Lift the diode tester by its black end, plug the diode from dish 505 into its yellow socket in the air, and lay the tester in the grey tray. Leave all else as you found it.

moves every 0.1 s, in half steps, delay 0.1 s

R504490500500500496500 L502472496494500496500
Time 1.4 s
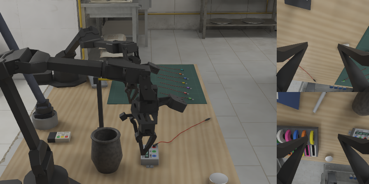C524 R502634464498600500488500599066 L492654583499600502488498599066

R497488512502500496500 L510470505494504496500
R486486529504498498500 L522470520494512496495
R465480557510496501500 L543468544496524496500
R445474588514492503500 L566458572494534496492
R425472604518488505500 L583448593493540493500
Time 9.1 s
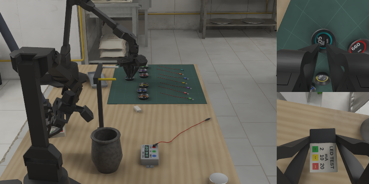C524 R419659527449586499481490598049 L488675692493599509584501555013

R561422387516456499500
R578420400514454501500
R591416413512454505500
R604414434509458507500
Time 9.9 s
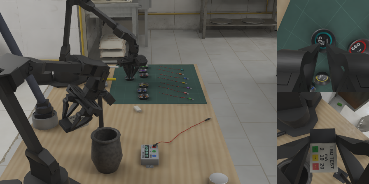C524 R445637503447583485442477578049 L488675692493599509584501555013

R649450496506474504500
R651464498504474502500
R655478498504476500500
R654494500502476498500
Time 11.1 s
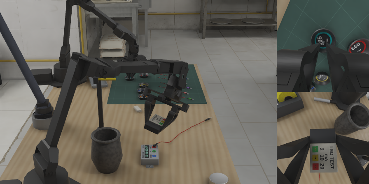C524 R516646505461583460412479542049 L488675692493599509584501554013

R623576544494464477500
R612582553494460475500
R602582560494458475500
R586570555496462476500
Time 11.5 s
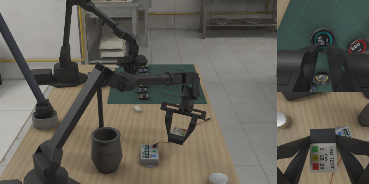C524 R533662511478584450404490525049 L488675692493599509584501554013

R569550546498470480500
R548522532499480484500
hold
R517488511
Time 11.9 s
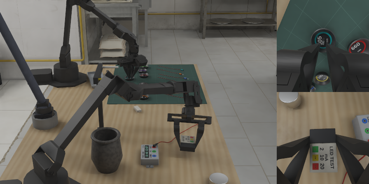C524 R541670516491584446401497513049 L488675692493599509584501554013

hold
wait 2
R506488506502498496500 L508498497500502496500
R504496504502498498500 L502506496
R504506502
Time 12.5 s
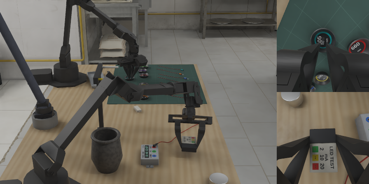C524 R541671516492584446401498512049 L488675692494599509584500554013

R506514498502500498500 L498504498
R506520496 L500500498500500500500
R506520496
R506516494502502496500
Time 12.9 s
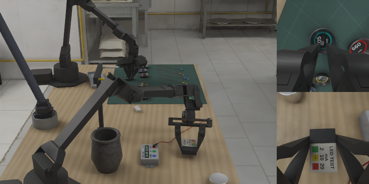C524 R542675516492584446401497511049 L488676692494599509584500554013

R506510496
R506502496
hold
hold
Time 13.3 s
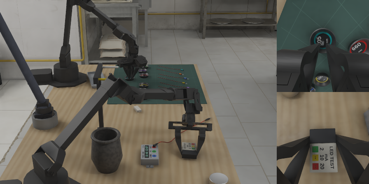C524 R542678516492584447401498511049 L488676692494599509584500554013

L500498498500500500487
hold
hold
L502498498
hold
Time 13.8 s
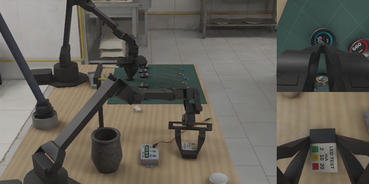C524 R542678516492584447401498511049 L488676691494599509584501554003

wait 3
R504496496
R504498496500502498517
hold
R502496496
hold
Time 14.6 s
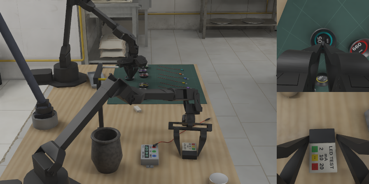C524 R541678516492584447401497511066 L488676691494599509584501554003

R506492494502500496500
R508476497506500494500
R510458497513500493500
R510456499525502492500
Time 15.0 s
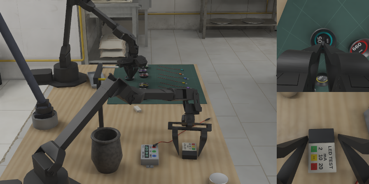C524 R541678516492584447401498511066 L488676691494599509584501554003

R510456499537502491500
R512458501545502488500
R512462503549502486500
R510466505551502486500
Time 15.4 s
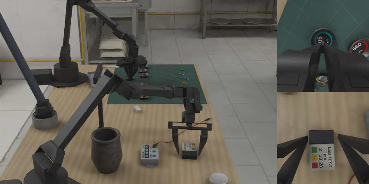C524 R542677516494592462401498511066 L488676691494599509584501554003

R508466505551502486500
R508466505551502488500
R510466505551504488500
R510468505551504488500
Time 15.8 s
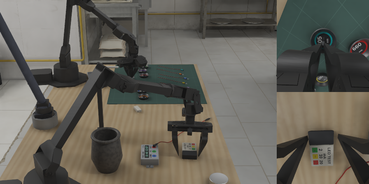C524 R541677517497599486401498512066 L488676691494599509584501554003

R509468507549504486500
R509466507549504486500
R509466507549504486500
R510466505551504486500
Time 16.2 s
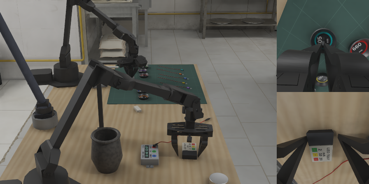C524 R542677518500599512401498512066 L488676691494599509584501554003

R510466503549504486500
hold
R510466503521504492500
hold
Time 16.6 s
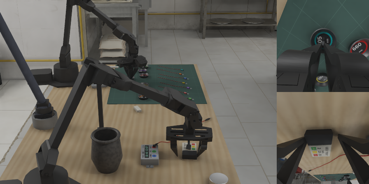C524 R542676518504594533401499513066 L488676691494599509584501554003

R508468505507502493500
hold
R510468501
hold
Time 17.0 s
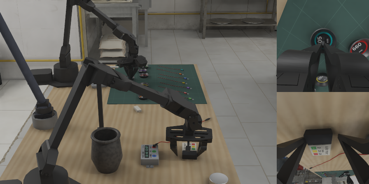C524 R542676518504594535401499514066 L488676691494599509584501554003

hold
R520472504507502491492
R530474504509504491460
R532476505507504491460
R528478504505504492460
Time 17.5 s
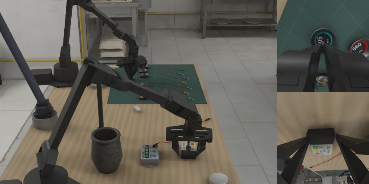C524 R542676518505593536401500515050 L488676691494599509584501554003

R522480504505502492490
R518480503505502492490
R518478503505500492490
R516480501502500494500
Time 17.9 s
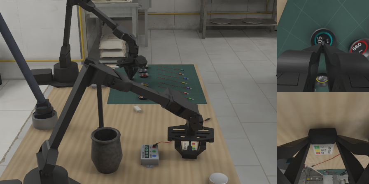C524 R544676519506593537401501516050 L488676691494599509584501554003

hold
hold
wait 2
R516464501 L502482498
R516448503 L502464496
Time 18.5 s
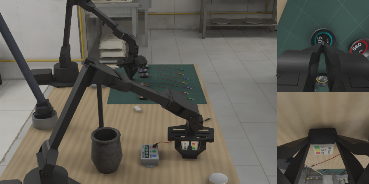C524 R544676519506593537401500515050 L488676691493599509584501554003

R515420515505496492500 L505434486496502500500
R516396531505490490500 L517406469488504495500
R513384563507476485500 L527398436475510492500
R504390597510464481500 L532408404462514493500
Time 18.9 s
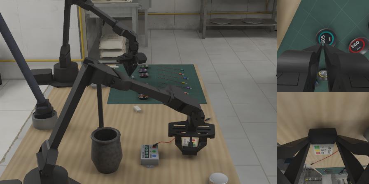C524 R544669521503593537401499511050 L487668689490599505585506553003

R492404620512454481500 L531420384454518494500
R484414629512448481500 L530428376452520494500
R478426627511448483500 L530432374450522494500
R472436622511448485500 L528438374450524496500
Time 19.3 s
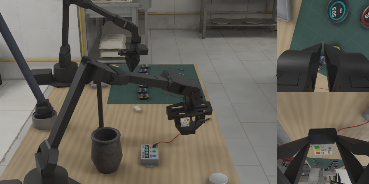C524 R541659538500591541401507485050 L490658671489598482589517541003

R464438618511450485500 L526442376450524498500
R457438615511450485500 L524442378452524498500
R447436614513448485500 L522442379452524496500
R441436612513448485500 L520442381452526496500
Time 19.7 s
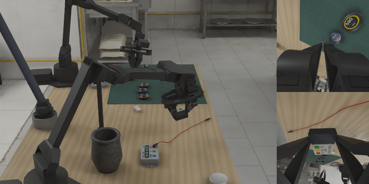C524 R534653555493590544410513459050 L493652653484590459593527524003

R435434609513448485500 L517440383450526494500
R429434605513450485500 L513438385450526494500
R426434602515450485500 L511434387450524494500
R422436598515450485500 L509432388450524494500
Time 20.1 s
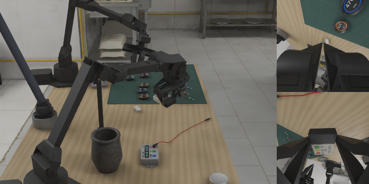C524 R524647570486588545425520437050 L494645636478577440595530503003

R418436594515448487500 L507430392450524492500
R413436589515448487500 L504426398450524492500
R409438585515448487500 L500422404451524490500
R407438581515450487500 L497418407449522490500
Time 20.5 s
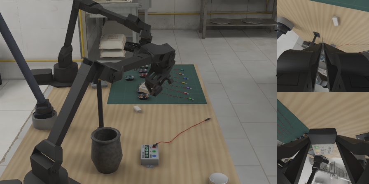C524 R511641583478587544447527420050 L495637621471561426595526484003

R416444568515458489500 L495416413449522490500
R432448553513466491500 L492414419449520490500
R457456533511478493500 L493420433455518488500
L492430447463514489500
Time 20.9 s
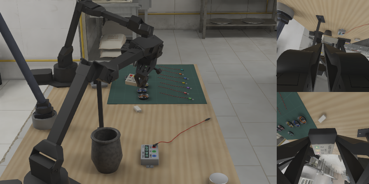C524 R499637592472586542465532412050 L493627609464542417593517468003

L495448463
R500472506508498497500
hold
hold
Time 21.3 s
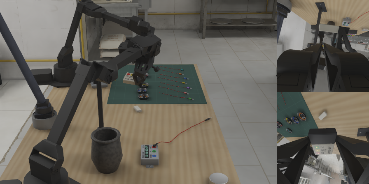C524 R498636592472586542467533411050 L493623606462535415593513464003

L501476492494502496500
hold
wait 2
L500482480493502489500
L501486466493502485500
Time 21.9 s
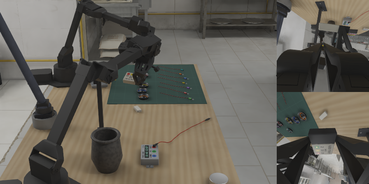C524 R498636593472586543467533412050 L493623606462535414592512464003

L500490452491502481500
L496492448491504483500
L492498453
L487502459495502492500
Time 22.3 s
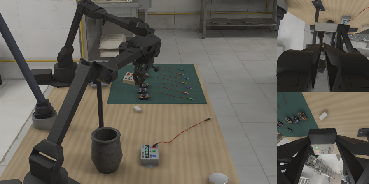C524 R498636593472586543467533412050 L493624601463536414593506463003

L489502465
L487500467
L488500475
hold
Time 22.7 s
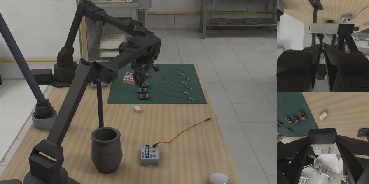C524 R498636593472586543467533412050 L491627595464536414593503462003

hold
hold
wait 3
L502490502494496502500
L507494507492494501500
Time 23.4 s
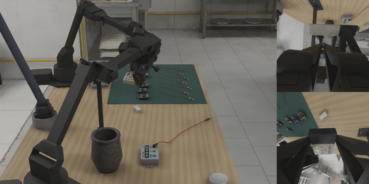C524 R498636593472586543467533412050 L491628594464536414593503462003

L507494509492494501500
L509490509
hold
hold
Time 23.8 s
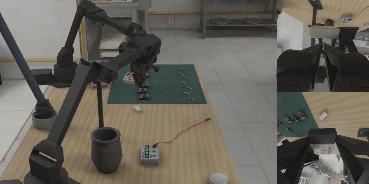C524 R498636593472586543467533412050 L491629595465533413593504464003

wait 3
L508484505490496499500
L509484507484496501500
L509482507480496502500
L507484507480498504500
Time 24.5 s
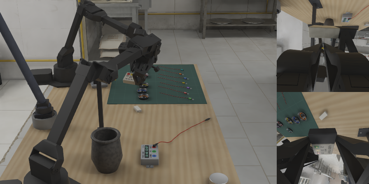C524 R498636593472586543467533412050 L491628595465530411593503464003

L506484504
hold
hold
hold
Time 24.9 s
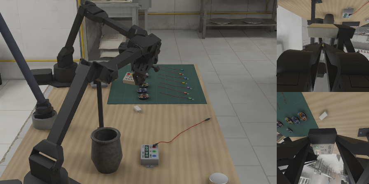C524 R498636593472586543467533412050 L492628595465524409593503464003

L504488504496498500500
hold
hold
R502470504508502497500 L504486502
R504468506508504497500 L502486502498500498500
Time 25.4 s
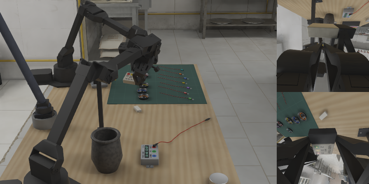C524 R498636593472586543467533412050 L492628595465523409593503464003

hold
hold
hold
L502484502
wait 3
R500468502506500496500 L504486502500498498500
L506488502500498496500
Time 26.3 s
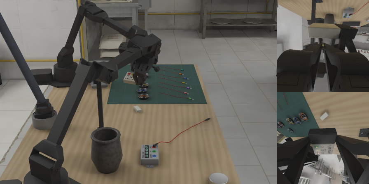C524 R499636593473586544466534412050 L492628595464523410593503464003

R500468500 L506490502
L504488502500498496500
L504490504500500494500
L504490504502500494500
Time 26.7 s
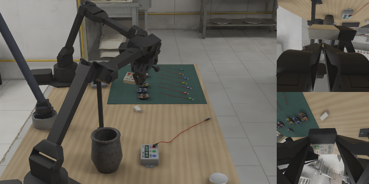C524 R499636593473586544466534412050 L492629595465525410593503465003

L502490504
hold
L504488504
L504488504
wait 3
L502488504500500496500
L500486506
L500486506500502496500
L498486506
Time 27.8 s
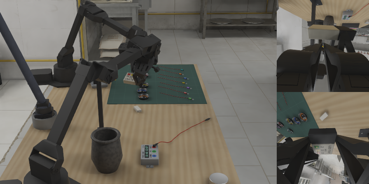C524 R499637593473586543466534412050 L492629595465526410593503464003

L496486506500504496500
hold
hold
L500486504
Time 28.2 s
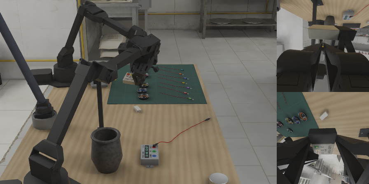C524 R498637593472586543467533412050 L491629596463526411593504463003

R506464498508500497500
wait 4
L503494508494500496500
L505500510490500495500
L507502511490500495500
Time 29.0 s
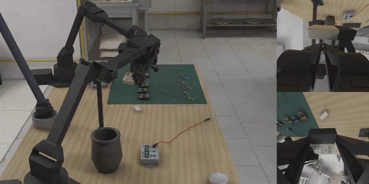C524 R498637593472586543467534412050 L491629596463525411593502462003

L507502511
hold
hold
hold
hold
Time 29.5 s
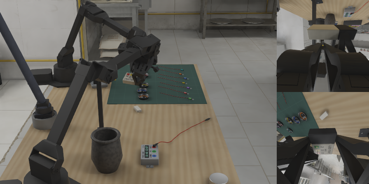C524 R498637593472586543467534412050 L491629596463522410592500462003

hold
L503498508500500498500
L499494508500502498500
L495492508498504498500
L493492507
L493490507498504500500
L496490506498504500500
L496490506
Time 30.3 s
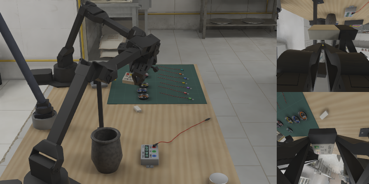C524 R497637594472586543467534412050 L490629596461522410592500460003

hold
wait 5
L506500506500498500500
L511510509500496502500
L515518511502494504500
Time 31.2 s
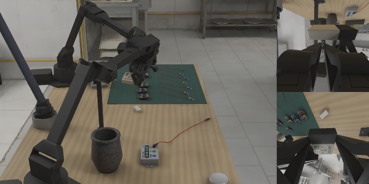C524 R497637594472586543467534412050 L490629596460522411591500459003

L517522511502492504500
L515520513
hold
hold
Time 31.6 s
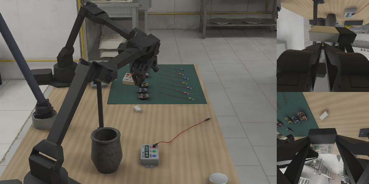C524 R498637593472586543467533412050 L491631597462520410592502461003

hold
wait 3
L505502508505500492500
L504494506505504484500
hold
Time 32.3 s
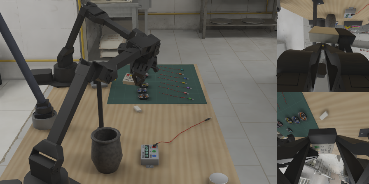C524 R498637593473586543467533412050 L491632597462521410592501461003

L504490504503502486500
L504488504
L504488504501500490500
hold
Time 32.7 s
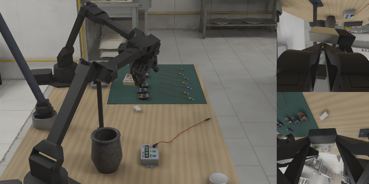C524 R498637593473586543467533412049 L491632597462523411592498460003

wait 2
L502482504501502490500
L498476504499504488500
L496470502497504486500
L494466500497504486500
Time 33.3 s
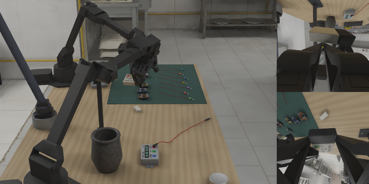C524 R498637593472586543467533412049 L490632597461524411591497459003

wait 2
L496466498
hold
L496466498495502490500
hold
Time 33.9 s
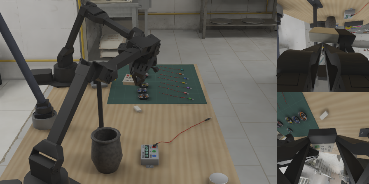C524 R498637593472586543467534412049 L490632597461525411591496459003

hold
L496462496495502490500
L494458496
L494456496495504488500
hold
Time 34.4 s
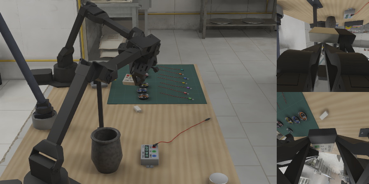C524 R498637594472586543467534412049 L490632597461525411591495459003

hold
L494456494495502490500
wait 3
L494460496
L496464496495502492512
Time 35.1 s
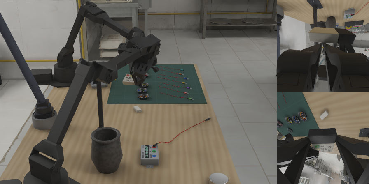C524 R498637594472586543467534412049 L490632597461526412591494458003

hold
hold
hold
L496462498
L500456504
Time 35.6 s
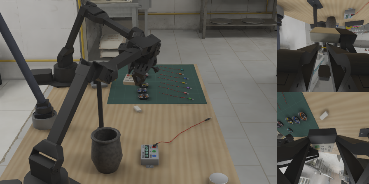C524 R498637593472586543467534412049 L490632597461526412591494458015

L505446514495502490500
L511430533497504484500
L518416548500506476505
L514420545507510460500
R506462498506502496500 L504434530512518447506
